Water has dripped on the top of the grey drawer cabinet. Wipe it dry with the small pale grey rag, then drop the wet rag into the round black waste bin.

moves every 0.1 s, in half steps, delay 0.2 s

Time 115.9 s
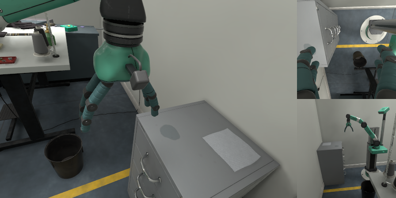C536 R490555308500600500409500459126t518426647i518574647m482574647r482426647e425529297

hold
R500496500
R500484500e500486500
R500470500e499468499
R500456500e500458500
R500446500e511464502
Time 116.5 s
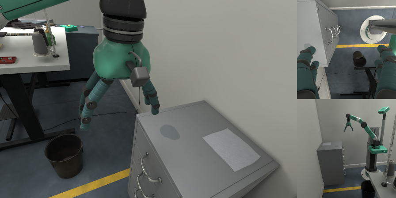C536 R490553308500600500409500459126t518426647i518574647m482574647r482426647e425529297

R501446501e511466502
R500452500e507460501
R500458500e500456500
R500458500e497454500
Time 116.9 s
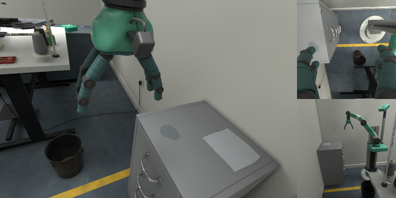C536 R490542308500600500409500459126t518426647i518574647m482574647r482426647e426521297

R500456500e500456500
R500458500e497454500
R500456500e500456500
R500458500e497454500
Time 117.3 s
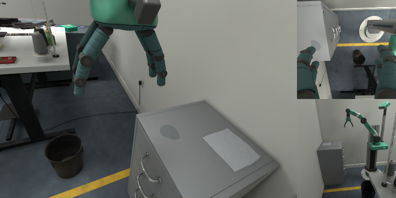C536 R490534308500600500409500459126t518426647i518574647m482574647r482426647e426512297

R500460500e497454500
R500468500e489448498
R500480500e489460498
R500494500
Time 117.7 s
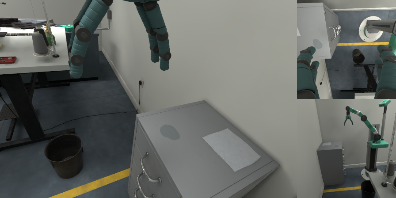C536 R490525308500600500409500459126t518426647i518574647m482574647r482426647e426503297

hold
hold
hold
hold
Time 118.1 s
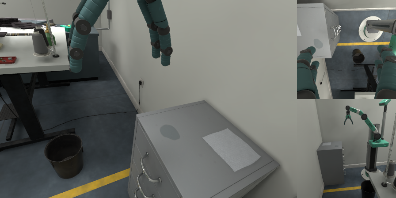C536 R490524308500600500409500459126t518426647i518574647m482574647r482426647e425498297

R519514506501490496500t500507500i500493500m500493500r500507500
R540532512502480489500t500512500i500488500m500488500r500512500
R566552520501470482500t500511500i500489500m500489500r500511500
R579560524500462476500t500508499i500490499m500490499r500510499
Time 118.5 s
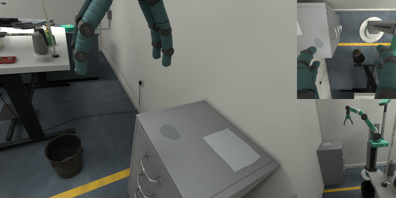C536 R492526309502600501411502455122t518431647i518569647m482569647r482431647e425498297

R587568526499458475500t500506500i500489500m500489500r500511500
R590572526499456475500t500505500i500489500m500489500r500511500
R592572527497456473500t500506500i500495500m500495500r500505500
R592572527495458471500t500507500i500496500m500496500r500504500
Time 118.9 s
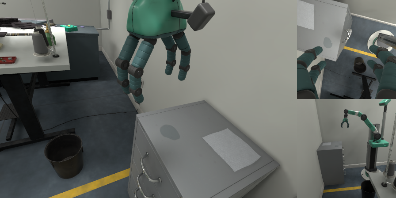C536 R509538314517599503427515433096t518442647i518555647m482555647r482445647e427500298

R592570527493460469500t500508500i500497500m500497500r500503500
R590572526492460471500t500504501i500487500m500487500r500513500
R593572526490460469500t500501500i500498500m500498500r500502500
R593572526487460469500t500502500i500494500m500494500r500506500
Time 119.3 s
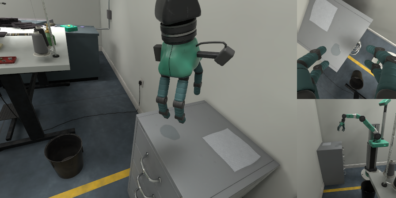C536 R527553319534594507453523415081t518451647i518549647m482549647r482451647e432504300

R592572527487460469500t500501500i500504500m500504500r500496500
R592572527485462470500t500501500
R595574527483462468500
R593574529482464467500
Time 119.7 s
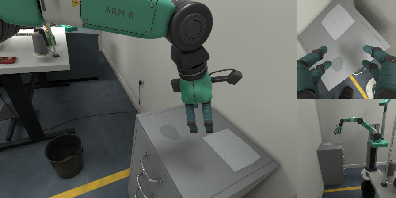C536 R546567325550586511483521404076t518452647i518545647m482545647r482455647e440513302

R590572526482466470500
R586568525482470470500
R572556520485476475500
R549538515488482481500
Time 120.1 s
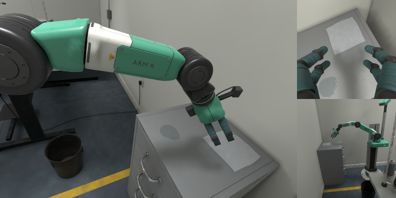C536 R565581330563576514511509401078t518453647i518547647m482547647r482453647e450527305

R526518507
R511508502
R503500500500500497500
hold
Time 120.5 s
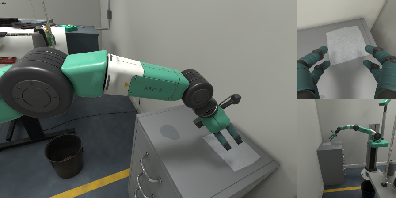C536 R574588333570570516522500402078t518453647i518547647m482547647r482453647e456540307

hold
hold
R511516502501500496500
R521532506502500489500
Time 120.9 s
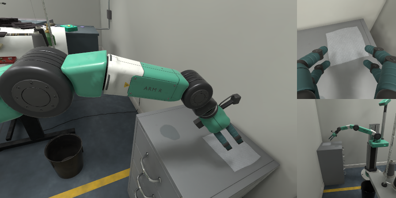C536 R574588333570569516522500402078t518453647i518547647m482547647r482453647e456540307

R534550510503500481500
R542556514505500477500
R544562514506500476500
R542560514506498479500
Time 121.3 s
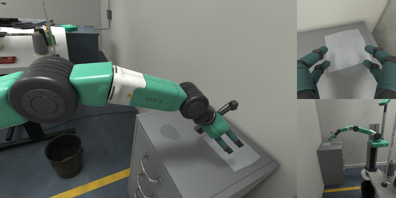C536 R579595334576562517522500402078t518453647i518547647m482547647r482453647e458544307

R530552509504498484500
R519544503502500489500
R509534502
R501526501
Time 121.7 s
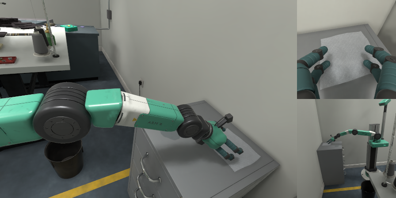C536 R587606336584552519522500403078t518453647i518547647m482547647r482453647e462558308

R500516500
Rr500499500
R500516500
Rm500501500
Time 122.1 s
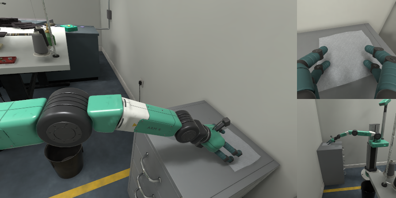C536 R588608337585549519522500402078t518453647i518547647m482547647r482453647e462562308

Rr500499500
R494514500499500507500
R487512502498500514500
R473510503494498524500
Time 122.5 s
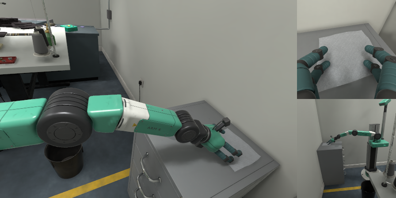C536 R588608337585549519522500402078t518453647i518547647m482547647r482453647e462562308

R458510505491498533500
R444510505492498539500r500498500
R435510506490498540500
R428512507489496542500
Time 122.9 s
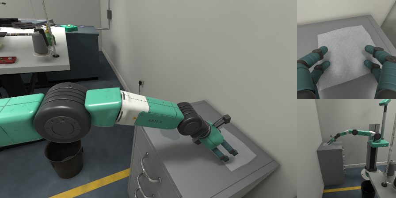C536 R582608337576562518523500403078t518453647i518547647m482548647r482453647e462559309

R424512509489496542500m500499500
R421514509489496542500
R418514509489496542500m500498500
R417514508489496542500
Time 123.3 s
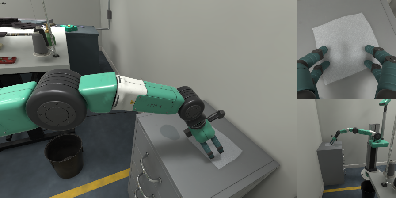C536 R568609338557581515525500403078t518453647i518547647m482549646r482452646e460552310

R420514508489496539500
R421514509489496536500
R421516509490494534500m500498501
R421516509490494534500r500500501
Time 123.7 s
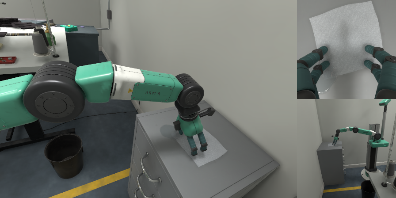C536 R552610340535593510527500404078t518453647i518547647m482548646r482452646e458548312

R422516507490496534500m500497501
R424516509489496533500
R425516510490494532500
R430514520491492524500
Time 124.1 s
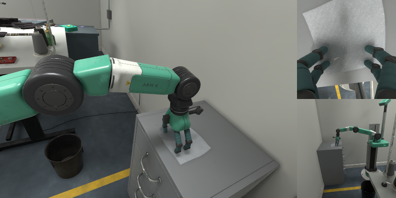C536 R537611341514599504530500405078t518453647i518547647m482548647r482453647e457547315

R439512537495490514500
R456512554497490506500
R476510565500490503500r500496500
R501510566504490496500r500495500
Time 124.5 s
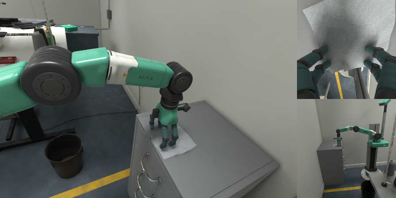C536 R524611346500600500536500407078t518453647i518547647m482548647r482455647e454543319

R525508561508492486500r500493500
R544506543510496477500m500497500
R559506522513502474500
R565506497512506475500r500497501
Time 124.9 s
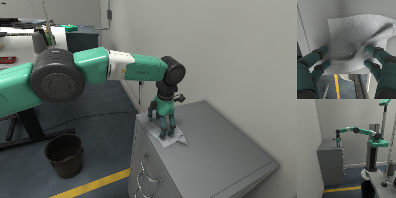C536 R526611358507600503541500409079t518453647i518547647m482548647r482453646e453547325

R564508475510508480500
R549508455507508487500r500501501
R534510439501510496500m500503501r500504501
R514512431497510506500m500506501r500506500
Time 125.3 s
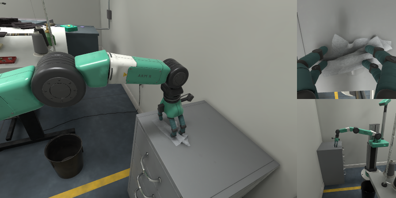C536 R538610356522597509538500407078t518453647i518547647m482542646r482446647e454548323

R493512431495510514500m500508501r500508500
R470514438492508523500m500509501r500509500
R453514451491506527500m500510501r500507500
R444514473491502527500r500505500
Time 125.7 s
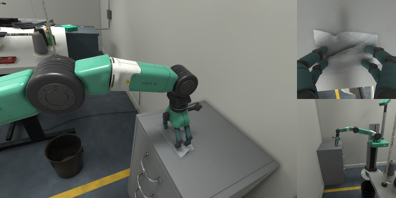C536 R539611344518598506531500405078t518453647i518547647m482543646r482450647e456548317

R439514498492496523500m500506500
R445512528496492516500
R452512549499490507500
R457510561500488503500m500498501r500497501
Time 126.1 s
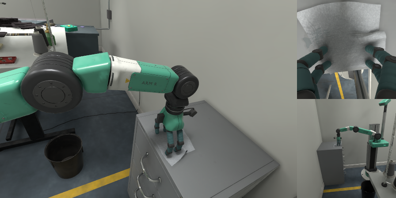C536 R528612340502600500532500405078t518453647i518547647m482553646r482457646e456545316

R458510567500486503500m500496501r500494501
R470510568500488503500m500495501r500492501
R493510567500490500500t500499499i500498500m500493500r500491501
R518508563504492493500m500493500r500490500
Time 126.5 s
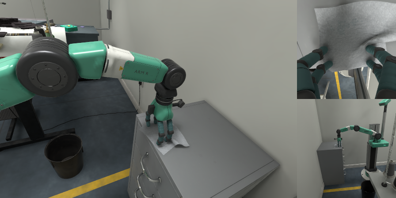C536 R521612351501600500539500408079t518453647i518549647m482554647r482459646e452540321

R539508552511496483500m500493500
R555506534512500475500r500490500
R564506519513502471500
R568506500513504474500t500500501
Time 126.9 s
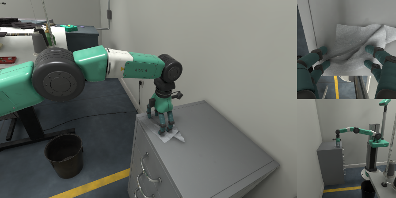C536 R525611362508600504543500410079t518452646i518547647m482548646r482452646e452547327

R566506479512508478500
R561508461508510483500r500502501
R550510448505510488500i500501500m500504501r500504501
R534510436503510497500m500507501r500506501
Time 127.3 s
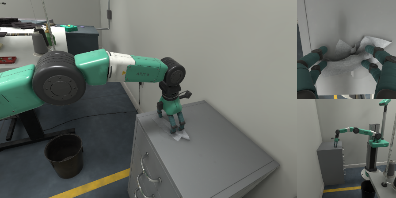C536 R538610361525596511540500408079t518452647i518547647m482541646r482446646e453548325

R520512428499510504500m500508501r500508501
R501512428495510512500m500510501r500508501
R483514430494508519500m500511501r500508501
R468514438492508523500m500510501r500508501
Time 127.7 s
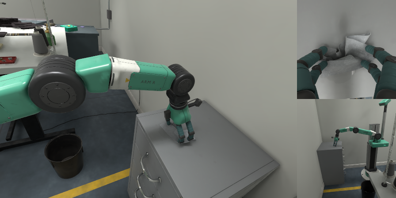C536 R544610349527596509533500406079t518452647i518548647m482541646r482447647e456548319

R453516448491506527500m500509500r500508500
R445516468491502530500
R442516490491498527500r500505500
R447514516494494521500
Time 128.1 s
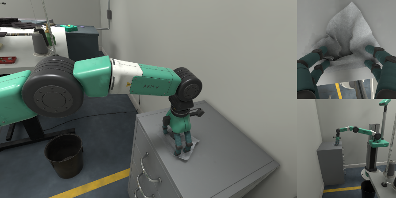C536 R537611338512599504528500404079t518452647i518548647m482551647r482453647e457547314

R457512544496490513500m500499501
R467508557497490506500m500496501r500497501
R474506555499490501500i500499500m500494501r500494501
R482502538i500498501m500493501r500491501
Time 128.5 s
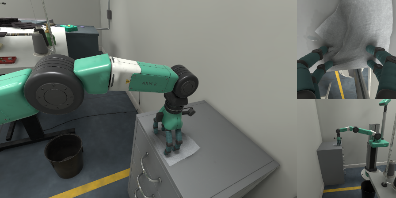C536 R528612342501600500533500406081t518452647i518549646m482556646r482461646e456547316

R491500519i500499500m500493500r500489500
R496506507m500494500r500489500
R497518503500498503500m500495500r500491500
R497524503m500496500
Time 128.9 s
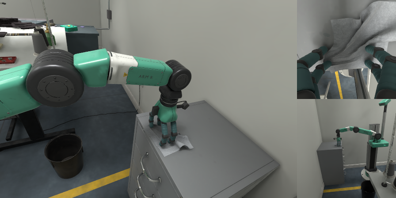C536 R525611348500600500536500407079t518452647i518548647m482549647r482455647e454545321

R499528504m500496500
R499530504t500505499i500495500m500494500r500504500
R499530504500500503500r500505500
Rt500504500i500494501r500506501
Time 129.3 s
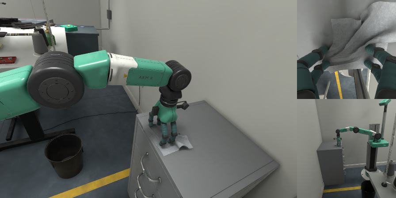C536 R525612348500600500537500407079t518452647i518547646m482549646r482453646e455547321

Rt500505500
Rr500506501
R499528501t500505500i500499501m500498501r500502501
Rt500505500
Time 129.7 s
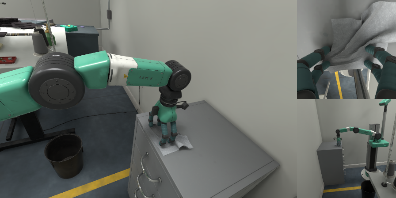C536 R525612348500600500536500407073t518459646i518548646m482548646r482454646e455547321

hold
Rt500505500m500499501
hold
Rt500505500
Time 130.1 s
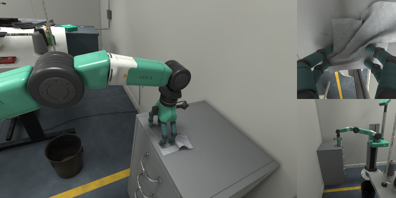C536 R525612348500600500536500407068t518464646i518548646m482548646r482454646e455547321

Rt500505500i500499500
hold
Rt500505500
hold
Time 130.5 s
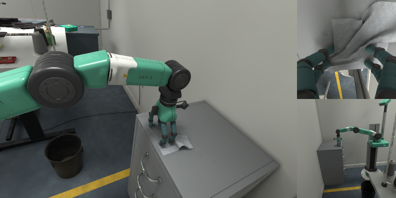C536 R525612348500600500536500407065t518467647i518549646m482549646r482455646e455547321

Rt500505500
Rt500505500
hold
Rt500505500m500498501
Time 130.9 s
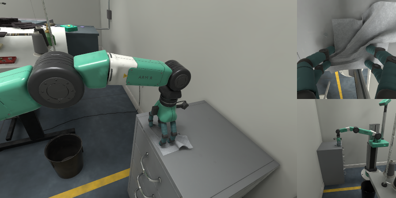C536 R525612348500600500537500407064t518468647i518549646m482550646r482455646e455547321

Rt500505499i500492501m500492501r500507501
Rt500509498i500485500m500485500r500514500
Rt500513496i500479499m500478499r500521498
Rt500511497i500480499m500479499r500522498
